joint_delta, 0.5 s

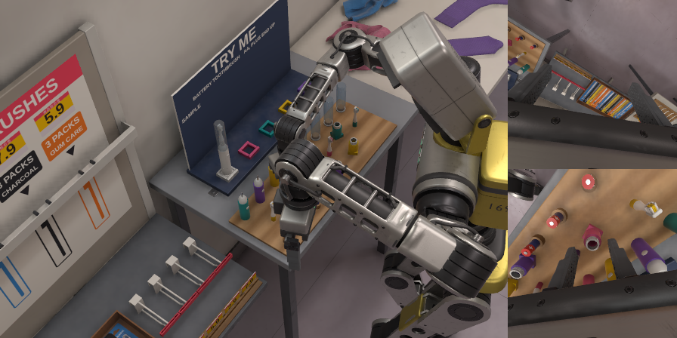R joints 82 26 -96 99 81 -82 125, 420 -66 84, 0 0 -100, 78 62 0, 44. L joints 11 138 16 100 143 -103 19, 292 340 476, 0 0 -100, 0 100 0, 110. Torso joints 426. Base. Camera 114 1000 1514, 23 -59 -77, -96 -27 -8

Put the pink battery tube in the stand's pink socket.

R463492482476465531494500 B500500500
